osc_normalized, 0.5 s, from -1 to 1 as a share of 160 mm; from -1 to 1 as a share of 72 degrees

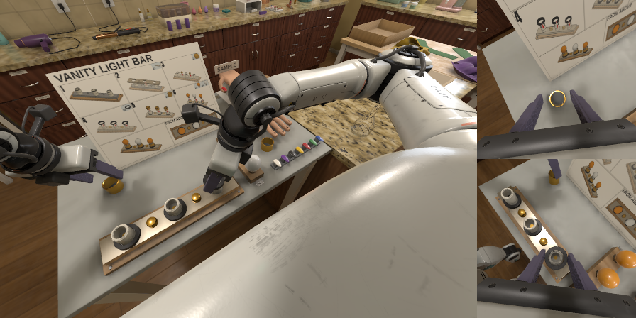R 374 -111 949, 25 25 -94, 71 -70 0, 57. L 558 144 922, 34 -14 -93, -39 -92 0, 70. Base. Head -32 52. Camera 134 -40 1331, 53 -33 -78, -53 -85 0

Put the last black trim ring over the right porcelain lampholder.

[0.000, 0.003, -0.207, 0.000, 0.000, 0.000, 0.21, 0.000, 0.000, 0.000, 0.000, 0.000, 0.000, -0.09, 0.000, 0.000, 0.000, 0.000, 0.000]
